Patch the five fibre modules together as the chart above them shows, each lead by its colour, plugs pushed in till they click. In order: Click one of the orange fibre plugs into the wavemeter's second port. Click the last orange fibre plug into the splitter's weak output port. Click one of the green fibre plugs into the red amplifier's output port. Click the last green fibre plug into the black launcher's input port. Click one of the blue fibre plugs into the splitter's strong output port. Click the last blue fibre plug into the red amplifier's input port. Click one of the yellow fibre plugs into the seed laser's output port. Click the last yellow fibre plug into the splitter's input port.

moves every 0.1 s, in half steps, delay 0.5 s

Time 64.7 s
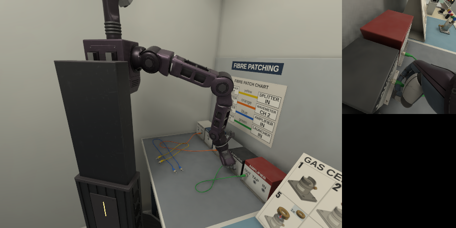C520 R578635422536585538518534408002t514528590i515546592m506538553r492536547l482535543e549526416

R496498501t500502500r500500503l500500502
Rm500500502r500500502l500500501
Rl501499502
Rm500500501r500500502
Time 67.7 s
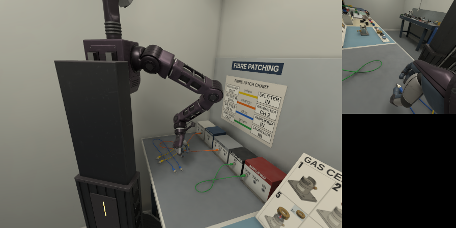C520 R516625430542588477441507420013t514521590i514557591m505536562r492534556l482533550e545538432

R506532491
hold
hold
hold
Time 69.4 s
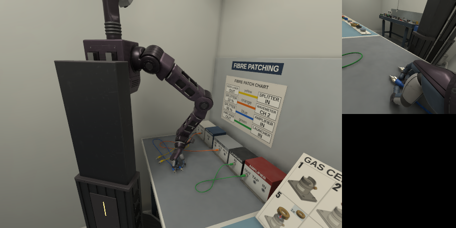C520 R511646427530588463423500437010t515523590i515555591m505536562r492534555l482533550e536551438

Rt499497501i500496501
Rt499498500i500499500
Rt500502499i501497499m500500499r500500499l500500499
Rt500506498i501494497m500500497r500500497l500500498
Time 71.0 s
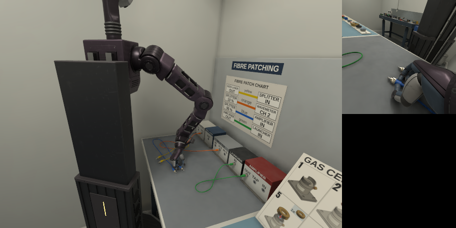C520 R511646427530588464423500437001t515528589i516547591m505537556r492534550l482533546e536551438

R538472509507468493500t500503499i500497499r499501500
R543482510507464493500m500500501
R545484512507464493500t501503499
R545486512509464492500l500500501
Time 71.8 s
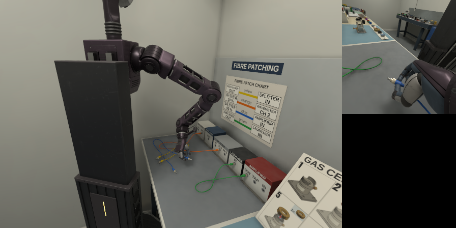C520 R520631429541588477439507421002t514528590i515548592m505538553r491535548l482534543e544539436

R545498510511464496500
R545500510511462496500
R545504510510462498500
R543508510510464500500i501496498
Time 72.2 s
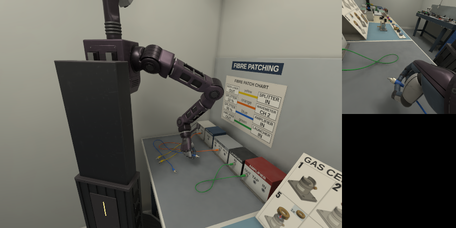C520 R531629433549587497465516408002t515528590i515548592m505538554r491535549l482534544e546536435

R545510510510466500500
R547512511512464500500
R549514511512464500500
R555514512508472500500t501504498i501496497r500500499
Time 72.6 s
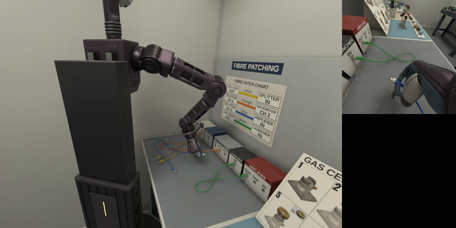C520 R539629435550586514487523404002t515528590i515548592m505538554r491535549l482534544e547532432

R560514513506482501500t501505498i501495497m500500499r500501499l500501499
R558514515t501506498i501494497
R551512513t501507497i501494496r500501499
R530506508t500506498i500494497m500500499
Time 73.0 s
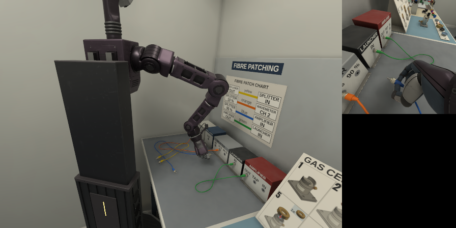C520 R549631438543584533512530405002t515528590i516547592m505538554r491535549l482534544e548530429

Rt500503499i500497498
hold
Rm500500501r500499501l501499500
Rl501499501
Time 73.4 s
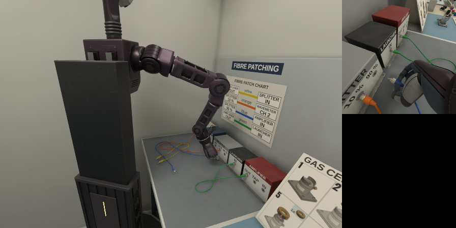C520 R562635441537582543526535410002t515528590i516547591m505538554r491536548l481535543e549529427

hold
R503500504498496500500
R511498506496488503500
R518496507497484505500
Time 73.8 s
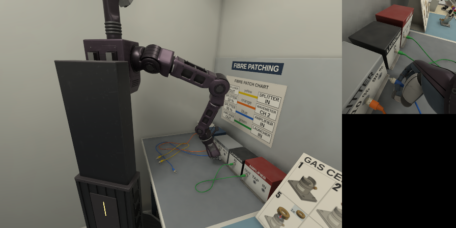C520 R565635442537582543526535410002t515528590i515547591m505538553r491536547l481535543e549529428

R517496505499488504500
R513498506
R511498504
R507498505
hold
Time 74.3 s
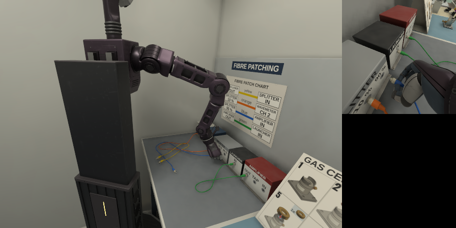C520 R566635442535583543528534410002t515528590i515547591m505538554r491535549l482534544e549529428

Rm500500501
Rt501504499i501496498
Rt501505498i501495497m500500499r500501499l500501499
Rt502508497i502492496m500500499
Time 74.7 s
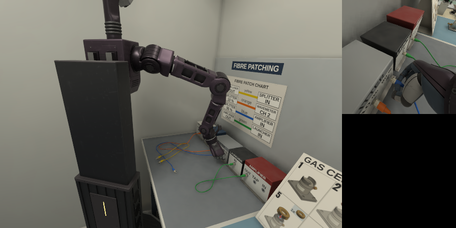C520 R569635443531584544533534412002t515528590i515547591m505538554r491535549l482534544e549528427

R502500502t503516491i503485490m500500501r500500501l501500500
R507500505t504524483i505478482m500500501r500499500l500499501
R509500506t504525482i505476479l500499500
R510498508t505525482i506476479m500500499r500501499l500500499
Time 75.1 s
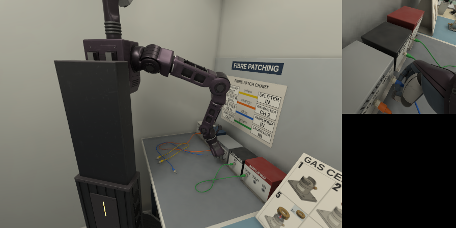C520 R570635443531584544532534412002t515528590i516547591m505537554r491535548l482534544e549528427

Rr500501499l500501499
Rm500500498
hold
hold
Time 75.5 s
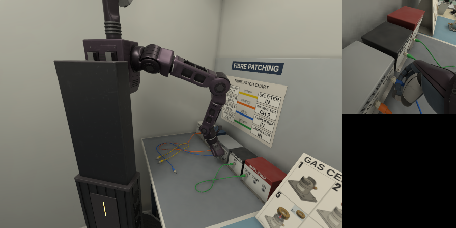C520 R570635443531584544532534412000t514530589i516547591m505537555r492535548l482534544e549528427

R506498509498508500500
R509498513498516502500
R510498512498516502500
R512496512500512502500
R514498510
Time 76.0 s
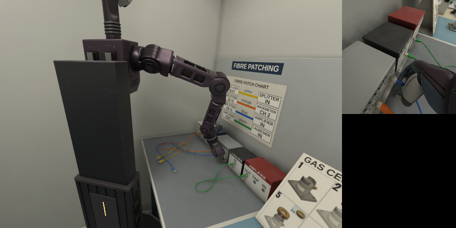C520 R571635444531584544532534412000t514531589i515548591m505537553r492536547l482535543e549528428

R516498509
hold
Rt506523483i507475477
hold
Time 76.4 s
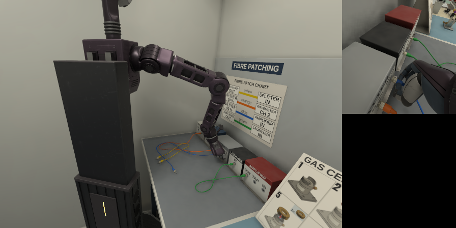C520 R571635444533585541524534409000t514531589i515548591m505537552r492536547l481535543e549528429

hold
R507498507t506523482i507475479
R503498506
R498498502
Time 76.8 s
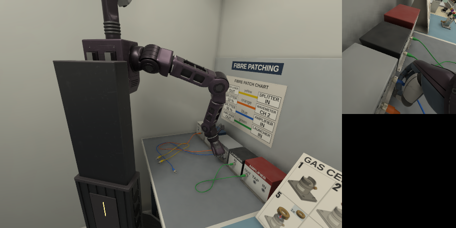C520 R572635445534585540522535409000t513532589i515548591m505537552r492536547l481535543e549528429

R496498501
R496498501
hold
hold
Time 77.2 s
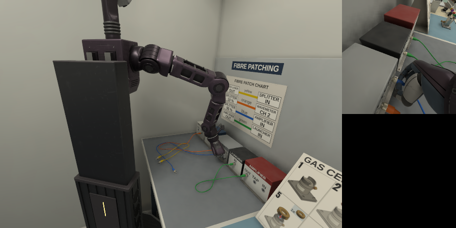C520 R572635445534585540522535409000t513532588i515548591m505537552r492536547l481535543e549528429

Rt502514492i503485491
R498500500t499500500i500499500
Rt500498500i500502500
Rt500496500i499504500
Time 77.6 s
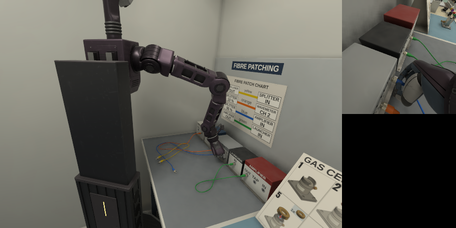C520 R572635445534585540522535409000t514532589i515548591m505537552r492536547l481535543e549528429

Rt500492500i499507499m500499502r500500501l500500501
Rt500492501i499508499m500499506r500499504l501498504
Rt500495501i499504500m500499507r500499503l500499503
R491490496i500502501r500497504l501499504
R479478488m500500504r500499503l500499503
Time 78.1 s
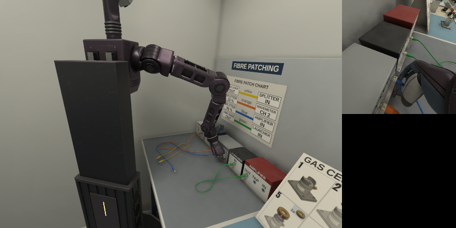C520 R572635445534585540522535409002t514530589i515550592m505537552r492536547l481535543e549528429

R468470482r500499503
R461468479
R445472478r500500502l500500501
R423476472498504498500m500500501
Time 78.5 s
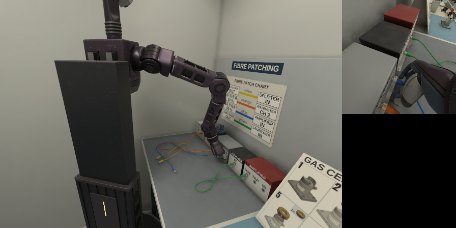C520 R572635445534585540522535409012t514522590i514557591m505536556r492535550l482534545e549528429

R409480473496512499500
R407482481491522498500l501500501
R410484489489532498500e495522529
R420488495487536496500
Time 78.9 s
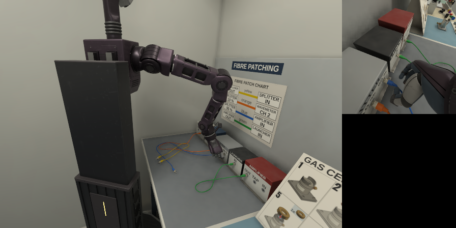C520 R566630441534585540522534409013t514522590i514558592m505536561r492533554l482533549e550524425

R424490498487536496500
R424492498487538498500
R426494496488538500500
R424498494486536501500e485528539
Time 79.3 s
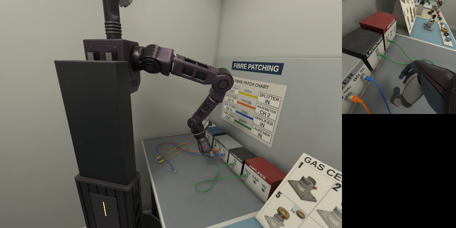C520 R552626436537585537517533407013t514522590i514558592m505536562r492534555l482533550e550524423

R426502494486536501500e483524550
R426502498486536503500e482522554
R426506498488538502500e482524542
R426510498488538502500
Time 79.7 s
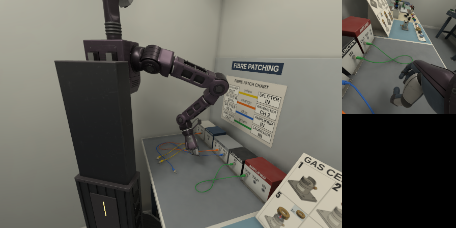C520 R534623434546587516491523403013t514522590i514558592m505536562r492534555l482533550e549530431

R426514494487536505500
R426518494489536506500
R433526492489534506500
R449540489491530506500
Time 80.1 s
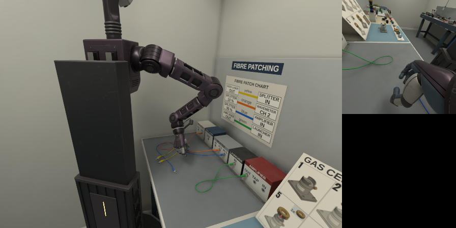C520 R518623432547588496465514407013t514522590i514558592m505536562r492534555l482533550e545535441

R471550487494520503500
R495554485
R506542489
R505522493
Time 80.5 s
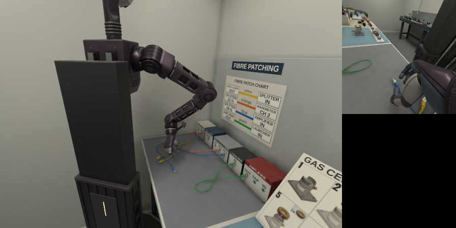C520 R505626431543588478445506417013t514522590i514558592m505536562r492534555l482533550e540542446

hold
hold
hold
R500498500500502500500
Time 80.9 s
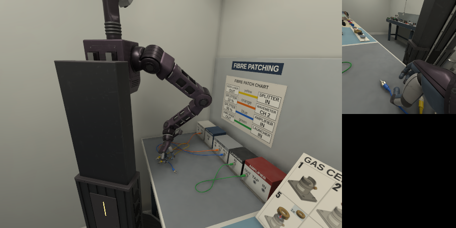C520 R496636428535587466430500428013t514522590i514558592m505536562r492534555l482533550e535549446

R502500500
R510510490500508500500
R521520480500514500500
R521524480500514502500
R513522485500510502500
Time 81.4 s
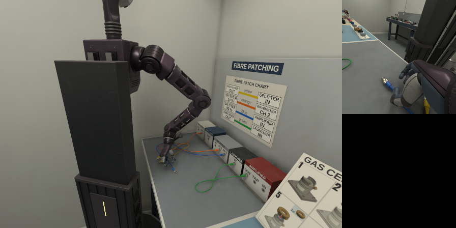C520 R497638427535587467431500428013t514522590i514558592m505536562r492534555l482533550e534550445

R504522491
R501522496
R500514498
hold
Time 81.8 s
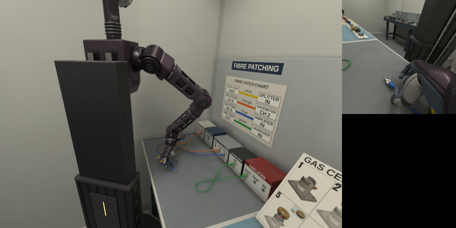C520 R499640425533587464427500432013t514522590i514558592m505536562r492534555l482533550e535550443

Rt500504501i500495501
hold
Ri500495500
Rt500503500i501495500
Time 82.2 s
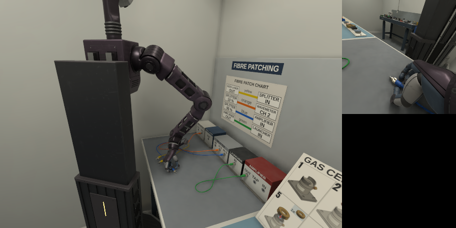C520 R502645422531588463424499435013t514522590i514558592m505536562r492534555l482533550e534552441

Ri500495500
Rt499497500i500495500
Ri500496500
Ri501496501
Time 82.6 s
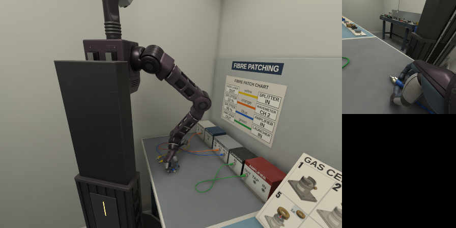C520 R502645422531588463424499435010t515523590i515555591m505536562r492534555l482533550e534552441

Ri500496501
Ri500500501
Rt499503500i500499499m500500499l500500499
Rt500507498i501496497m500500498r500500498l500500498
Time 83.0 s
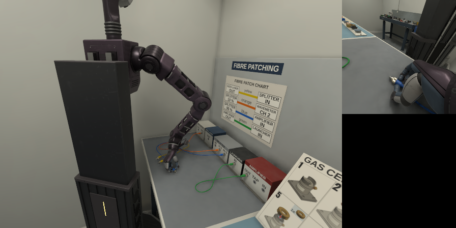C520 R502646422531588463424499435004t515526590i515549591m505536562r492534555l482533550e534552441

Rt500508498i501493496m500500497
Rm500500497r500500497l501500498
Rt500507498i501492496m500500497l501500498
Ri502491496m500500497r500500498
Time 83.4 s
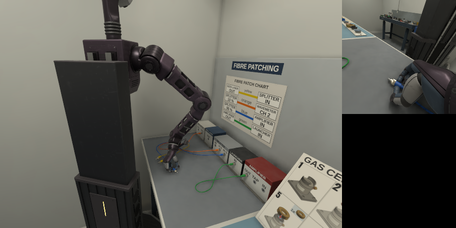C520 R501645422530588463424499435005t515523590i516545592m505536562r492534555l482533550e534552441

Rr500500498l500500498
Ri502492496m500500497r500500498l500500498
hold
R498498502m500500498r500500498l500500498
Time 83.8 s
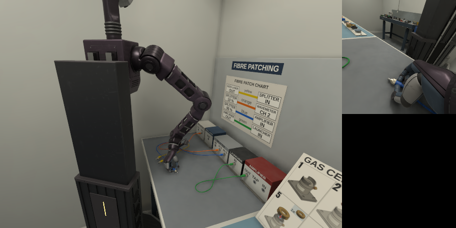C520 R502646422531588463424499435002t515526589i516545591m506536559r492534553l482533548e534552441

R498478502
R500456500t500506497i501493496m500501498r500501498l500501499
R511442492502494498500t501503498i501495497l500501499
R523442481502488498500t501502499i501496498
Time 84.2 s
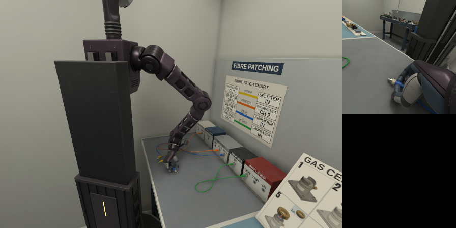C520 R502646422531588463424499435002t515526590i516545591m506536556r492533550l483533545e534552441

R546452465502478498500m500500501r499501500l500501500e533452479
R566466451502470498500
R577474443504464497500
R577478443504462497500r500501500
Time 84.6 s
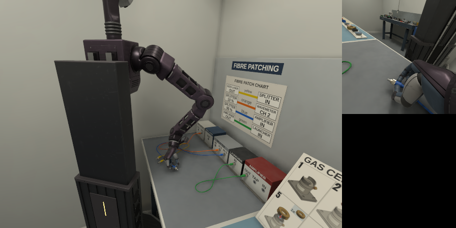C520 R502640422531588464424500435002t514526590i516545592m506537553r492534548l482534544e537549440

R578482440503462495500t500503499i501495497
R579486442503464495500
R577490443504464497500
R577494443504462499500
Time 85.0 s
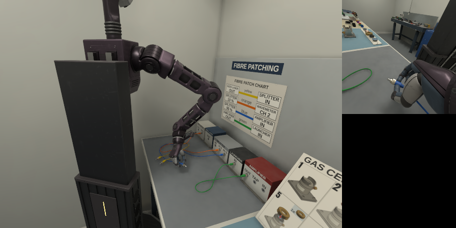C520 R511631416537588470434502425003t515526590i516545592m506537554r491535548l482535543e544540436

R577496443504462499500
R577498443504464497500t501504498i501494496
R579504442506464497500t501505498i501493496e501484461
R579508442506462499500t501506497m500501499r500501499e497492462
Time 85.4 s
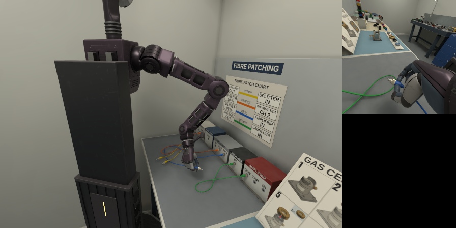C520 R530628403546588485459506409003t515526590i516545592m506537554r492536548l482535544e548532427

R579512442504462499500t501507497i500492495l500500499
R579516444504464499500i500491495
R579518446504464501500t501507497
R580518450504466501500
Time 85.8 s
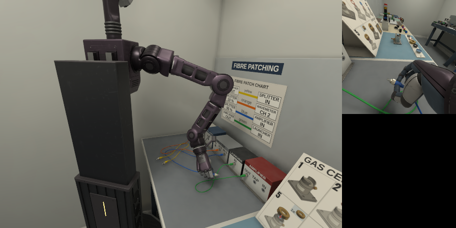C520 R547627391548588501485509402003t515526590i517545592m506537554r492536548l482535544e549527419

R573516468504474499500
R565514488502486500500
R558512503500494500500
R549510511
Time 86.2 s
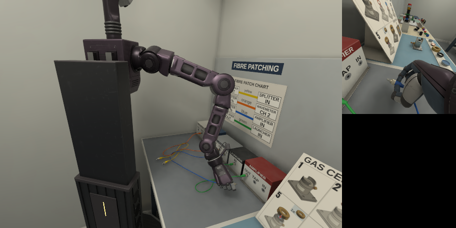C520 R564631379546587516511513401003t515526590i517544592m506538553r492536547l482535543e548527413

R530504508t502506497i499493495
Rt502504498i498495496
R498498502t502503499i498496497
Rm500499501r500499501l500500501
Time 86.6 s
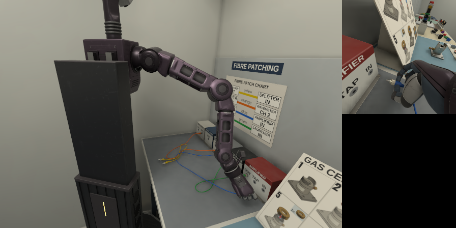C520 R579634373542587525526515405002t515526590i518544592m506538553r492536547l482535543e545533411

Ri501496498
hold
hold
R500500502
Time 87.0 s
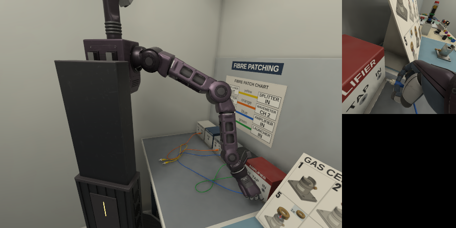C520 R584635374542587525527515405003t516526590i516545592m506538553r492536547l482535543e544535411

hold
hold
hold
R507496505500490502500
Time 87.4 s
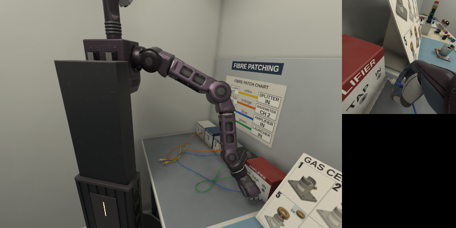C520 R584635374542587525527515405003t516526590i516545592m506537554r492535548l481535544e544535411

R516494507499482504500
R518494507499484504500
R514496508498490502500
R512496508500494500500
R511498506
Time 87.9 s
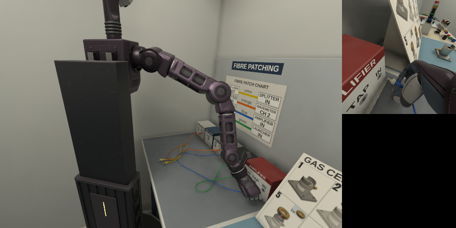C520 R584636374542587525527515405003t516526590i516545592m506537554r492535548l481535544e544535411

R507498505
hold
hold
Rt500504498i501495497
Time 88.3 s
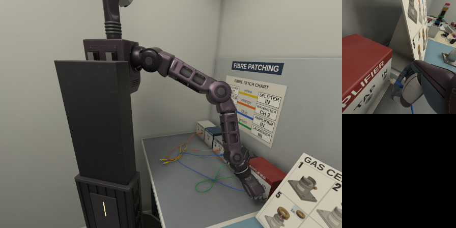C520 R588635376537588529536515408003t516526590i516545592m506537554r492535548l481535544e544535410

Rt500505498i501494496
Rt500511495i502488492
R503500506t502519489i504482485m500500501l501500501
R505500507t503527481i506476477l501500500
